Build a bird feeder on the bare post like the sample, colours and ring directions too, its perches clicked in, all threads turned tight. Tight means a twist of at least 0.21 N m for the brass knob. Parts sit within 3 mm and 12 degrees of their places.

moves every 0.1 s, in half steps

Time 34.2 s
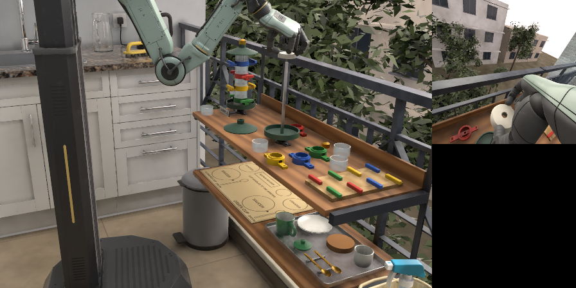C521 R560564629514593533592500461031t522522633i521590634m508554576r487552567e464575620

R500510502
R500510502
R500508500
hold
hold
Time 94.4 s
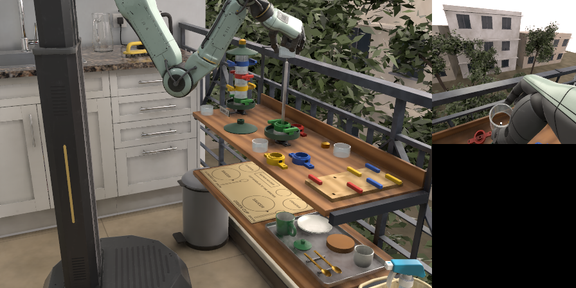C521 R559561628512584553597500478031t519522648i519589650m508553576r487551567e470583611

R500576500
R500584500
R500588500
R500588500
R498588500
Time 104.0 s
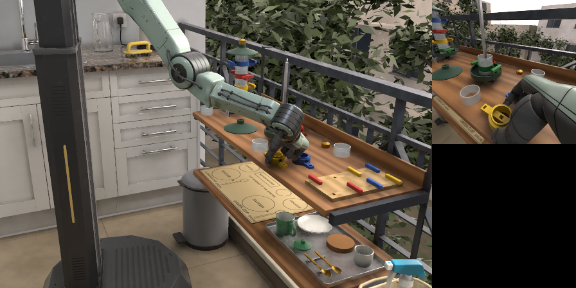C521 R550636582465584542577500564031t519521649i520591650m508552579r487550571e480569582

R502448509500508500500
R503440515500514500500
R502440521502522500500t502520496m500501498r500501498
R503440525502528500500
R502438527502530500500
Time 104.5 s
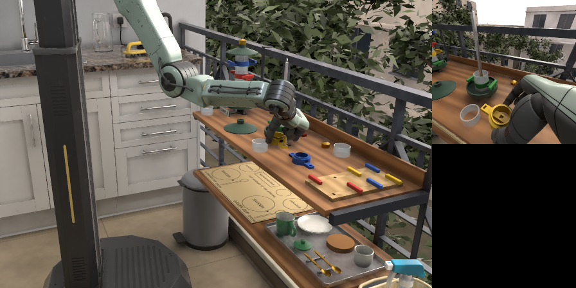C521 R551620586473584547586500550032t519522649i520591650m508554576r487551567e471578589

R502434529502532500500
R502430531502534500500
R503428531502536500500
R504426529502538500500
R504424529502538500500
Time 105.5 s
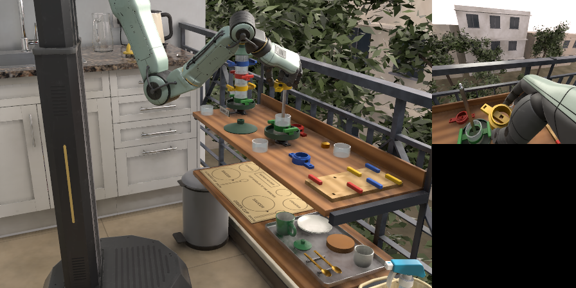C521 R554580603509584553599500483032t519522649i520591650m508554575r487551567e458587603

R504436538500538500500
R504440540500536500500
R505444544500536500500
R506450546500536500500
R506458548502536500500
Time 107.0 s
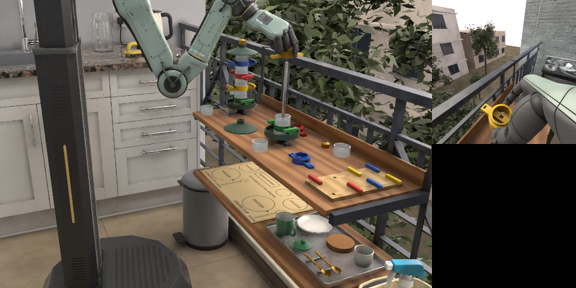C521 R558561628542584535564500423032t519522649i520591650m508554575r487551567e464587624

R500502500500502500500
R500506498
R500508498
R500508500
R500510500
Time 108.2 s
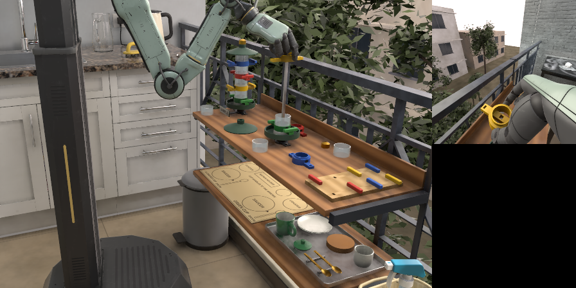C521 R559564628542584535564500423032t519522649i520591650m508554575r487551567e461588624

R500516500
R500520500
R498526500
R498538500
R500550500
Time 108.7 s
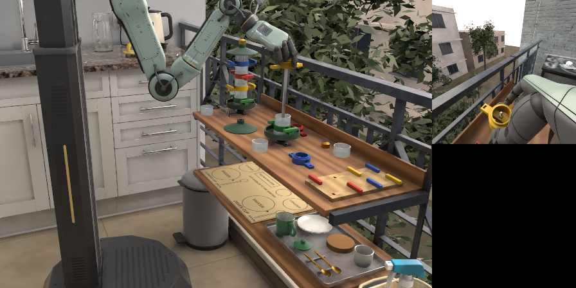C521 R559571628542584535564500423032t520522649i520591650m508554575r487551567e455590623

R500562500
R498570500
R498574500
R500574500
R500574500
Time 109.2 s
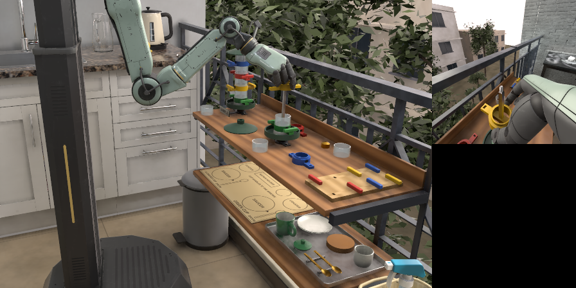C521 R559591628542584535564500423032t520522649i520591650m508554575r487551567e441593622

R500572500
R498568500
R498562500
R500550500
R500536500
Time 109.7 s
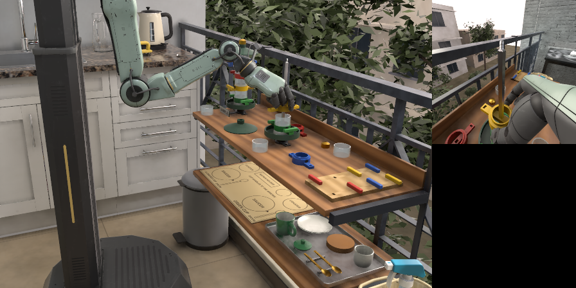C521 R559608628542584535564500423032t520522649i520591650m508554575r487551567e432594621

R500524500
R498520500
R498512500
hold
R500500500
hold
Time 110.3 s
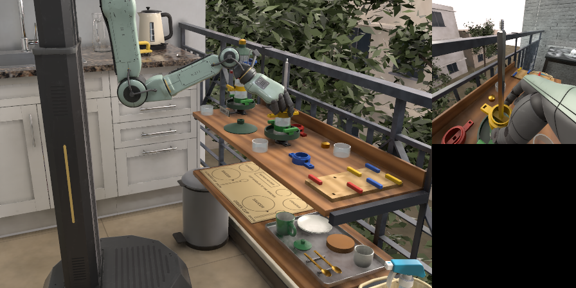C521 R558613628542584535564500423032t520522649i520591650m508554575r487551567e431594621

Rt501515498i501485498
Rt500505499i500495499
Rt500499500i500501500
hold
Rt500499500i501500500
Ri500501500
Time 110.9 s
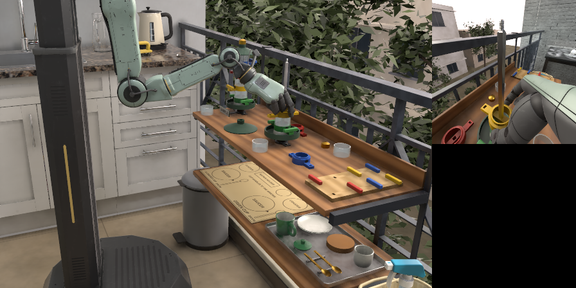C521 R558613628542584535564500423035t520519649i520593650m508554575r487551567e431594621

Rt500497500i500503500
Rt500494500i500506500m500499504r500499504
Rt500495500i500504500m500499507r500497507
Rt500498500m500500507r500497508
Rm500500507r500499507
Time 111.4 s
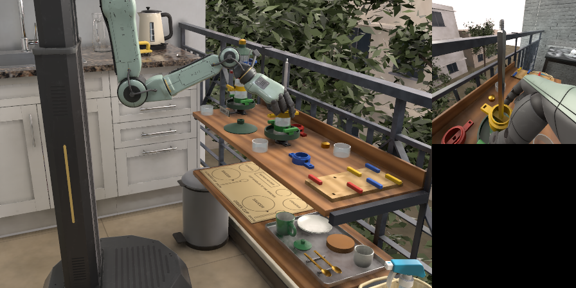C521 R558613628542584535564500423042t520514649i520598650m508553582r487548575e431594621

Rm500500507r500500505
Rm500500506r500500504
hold
hold
R493486492
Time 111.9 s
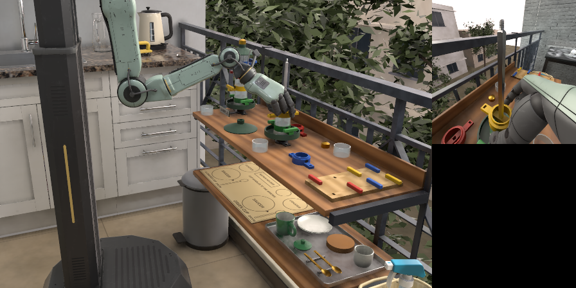C521 R558613628542584535564500423042t520515649i520598650m508553589r487548580e431594621

R487472485
R487464473500502502500
R492462461
R504468454
R515480448500502500500
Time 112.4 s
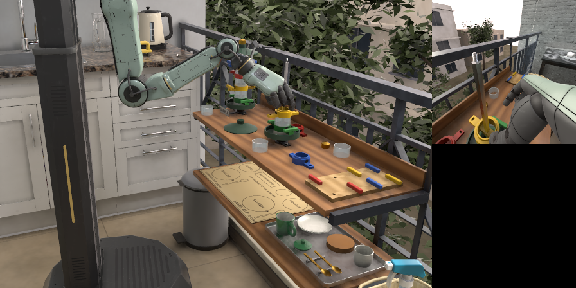C521 R557604618542584534563500422042t520515649i520598650m508553589r487548580e432594621

R531494443
R544508438498502502500
R555522436498504502500
R562530438
R564534440500504500500
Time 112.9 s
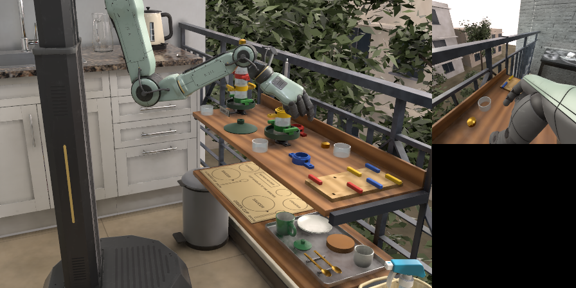C521 R571608601542585533561501421042t520515649i520598650m508553589r487548580e444593617

R563534444498506500500
R555532455
R543526462498504498500
R533518472
R522512482
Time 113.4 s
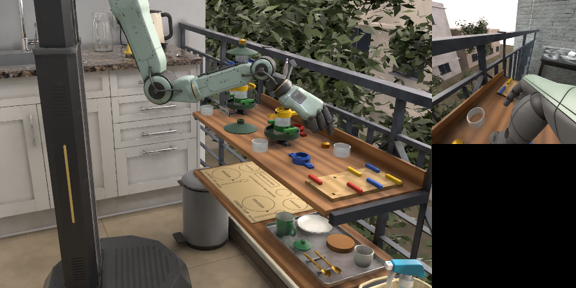C521 R584615590543584532559500419042t520515649i520598650m508553589r487548580e456589613

R510508492500502500500
hold
hold
hold
R500498500
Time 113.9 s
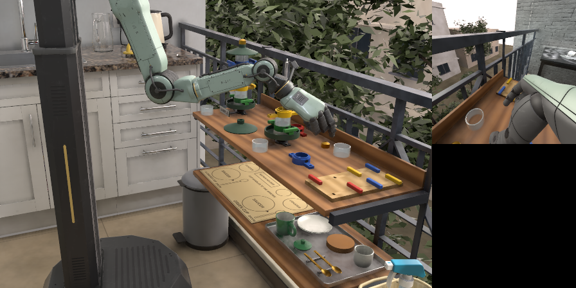C521 R584616589543584531558500419042t520515649i520598650m508553589r487548580e457589613

Re502506500
Re504514499
Re506518499
Re508522500
Re509526498
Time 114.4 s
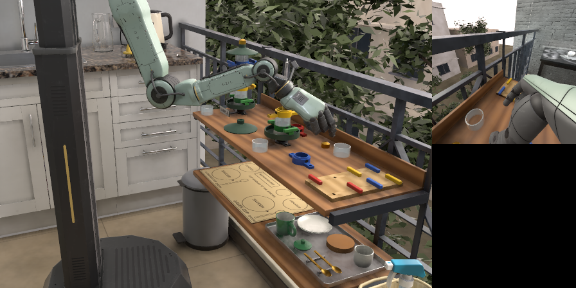C521 R584616589544584531558500419042t520515649i520598650m508553589r487548580e458593613

R500498500e511532498
Re513534497
Re513534497
Re515534497
Re515534497
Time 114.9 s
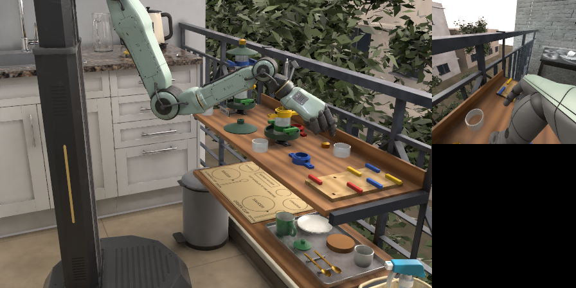C521 R585616589544584531558500419042t520515649i520598650m508553589r487548580e461602612

Re515534497
Re517532497
Re515528497
R500500500e513524497
R500502500e511520498
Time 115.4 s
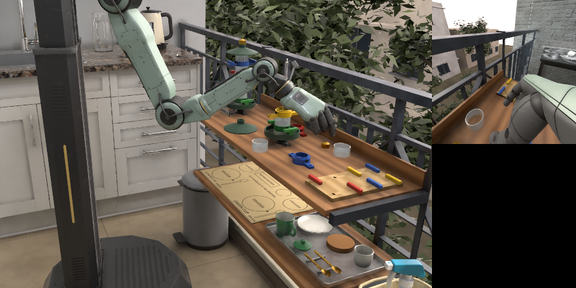C521 R585616589544584531558500419042t520515649i520598650m508553589r487548580e465610611

Re509516498
hold
hold
hold
hold
R511504488500502500500t500498500i500501500
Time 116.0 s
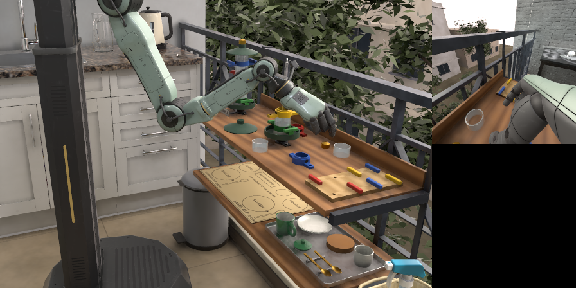C521 R585616589544584531558500419042t520515649i520598650m508553589r487548580e466612611

R522508474500504502500
R533508460498504502500
R540510449498506500500i500501500
R548512439500508500500
R554512432500508502500
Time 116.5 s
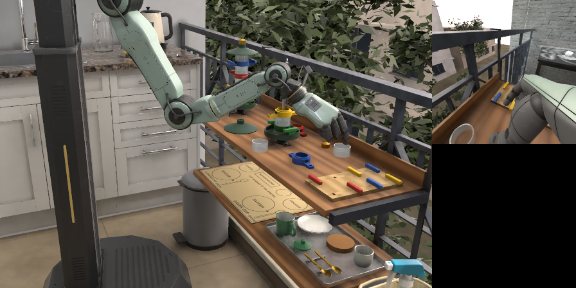C521 R594618578544585529555500416044t520513649i520599650m508553589r487548580e474608606

R556512428498508502500t499500500
R559514427498510502500
R559514427498510500500
R556512428498510500500
R554512430498510502500
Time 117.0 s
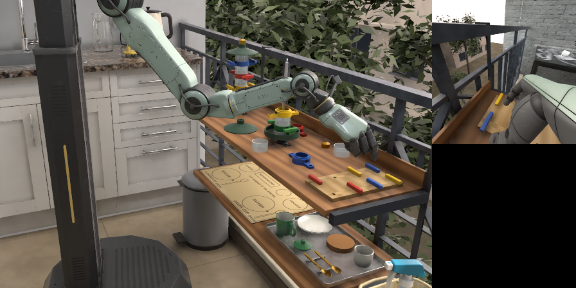C521 R610622558544586525548501412044t519513649i520599650m508553589r487548580e489596597

R553512434498510502500
R545510442498508500500
R537508453498506500500
R528506465498506500500
R519502478
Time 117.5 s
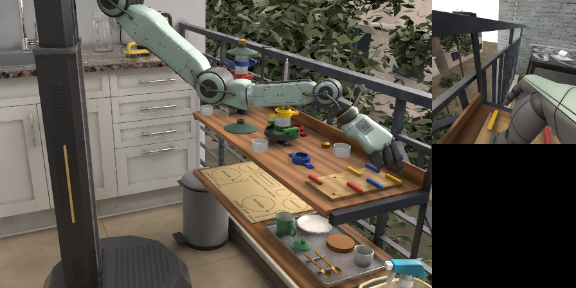C521 R622625543545587522542501409044t519513649i520599650m508553589r487548580e501580589

R508502490
R503500497
hold
hold
R511512506
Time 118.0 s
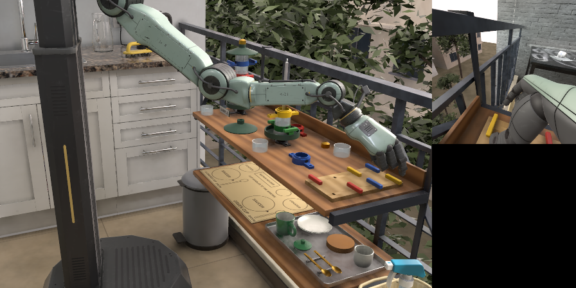C521 R624626541545587521542500409044t519513649i520599650m508553589r487548580e502578588

R522526511
R524532511498500500500
R518532510
R509528506
R504520501
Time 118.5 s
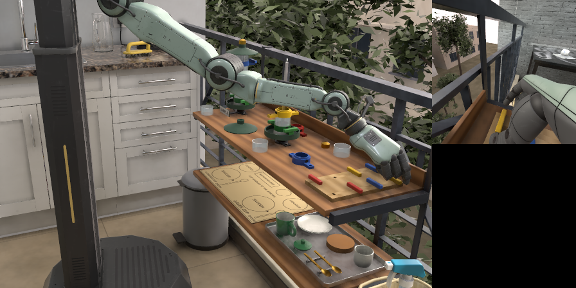C521 R628634544545587520542500409044t519513649i520599650m508553589r487548580e507571589

R500512500
hold
hold
Rt500504500i500497500
Rt500505500i500495500
Rt500505500
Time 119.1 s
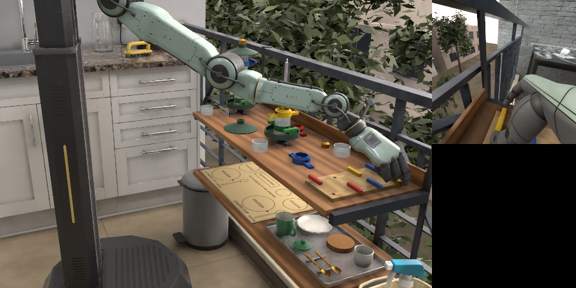C521 R628635544545587520542500409039t519516649i520596650m508553589r487548580e508570589

Rt500504500i500495500
Rt500504500i500495500
Rt500504500i500495500
Rt500499500i500499500
Rt500506499i501493499m500500499r500500499
Rt501514498i502486498m500500496r500500497
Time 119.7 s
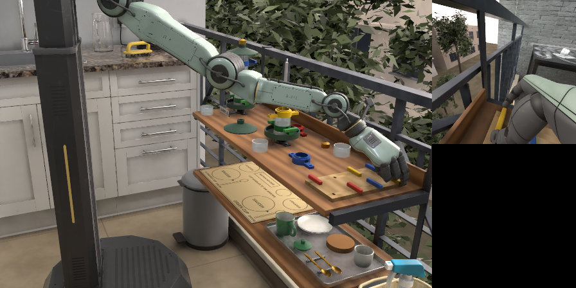C521 R628635544545587520542500409034t520519649i520591650m508553589r487548579e508570588

Rt501520497i502481497r500500496
Rm500500496
Rt501521496i502481496m500500496r500500497
Rm500500496r500500497
Rt501520497m500500496r500500497
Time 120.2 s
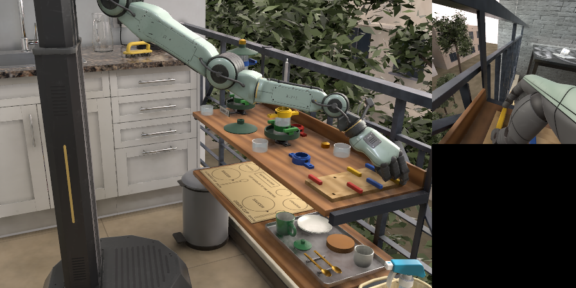C521 R628635544545587520542500409032t520521648i520590650m508553582r487548574e508570589

Rm500500496r500501497
R500494500r500501497
R500484500m500500497r500501497
R498476502
R495472505m500501498r500501498
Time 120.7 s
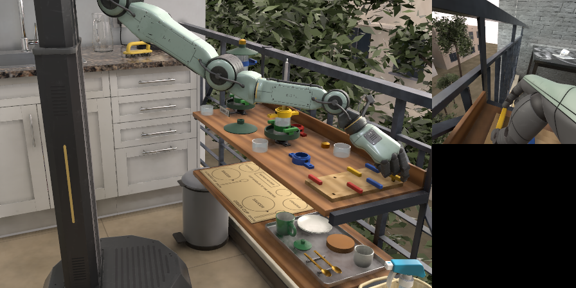C521 R628631544545587520542499409032t520520649i520589650m508553577r487549570e507572589

R489472512
R479470520
R469474530r500502499
R461476539
R456476544
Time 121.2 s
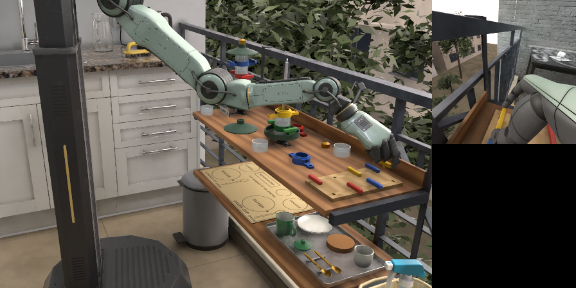C521 R621624550545587520541499409032t519520649i520589650m508554576r487552568e499585594

R451478549
R445478556
R438478560
R433478563
R432478567
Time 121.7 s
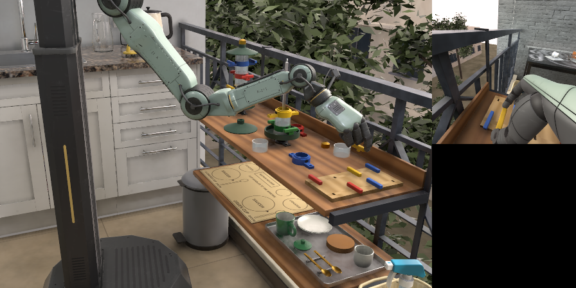C521 R605617566546587520541499409032t519520649i520589650m508554576r487552567e485600603

R432478567502500500500
R430480569
R430480569
R432478569
R432478567
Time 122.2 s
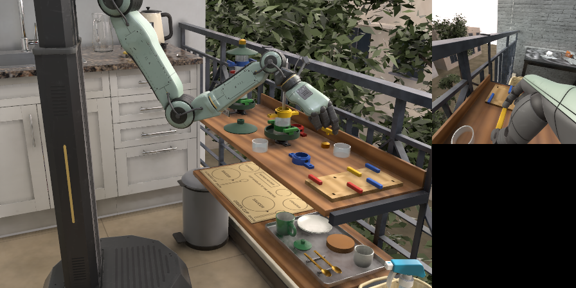C521 R586611584547586520541499409032t519520649i520589650m508554576r487552567e472610612

R432478567
R432478569
R432480569
R432480569
R432482569502500502500
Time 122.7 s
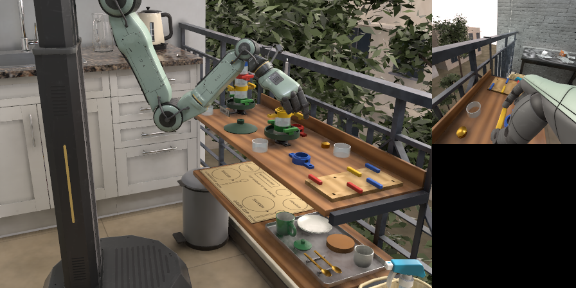C521 R566605603546586520541499409032t519520649i520589650m508554576r487552567e460615620

R433484572
R436488568500500502500
R444494562500500502500
R454502552
R466512536
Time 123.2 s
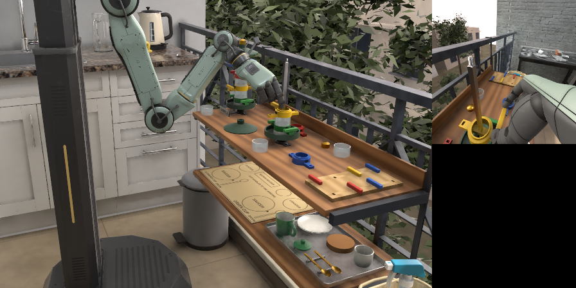C521 R550602620546586519540499408032t519520649i520589650m508554576r487552567e450618625

R478520524
R491524512
R497524503
R500514500
hold
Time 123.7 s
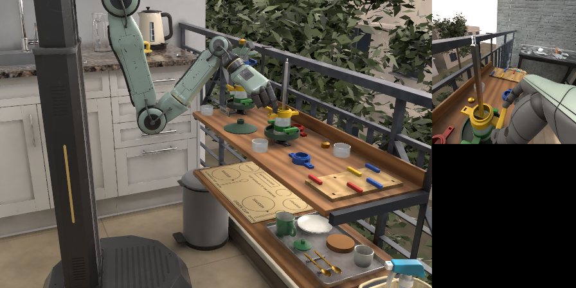C521 R547607623546587520540499409032t519520649i520589650m508554576r487552567e444620625

hold
R502502498
R502506498
R502508498
R500508500
R500508500
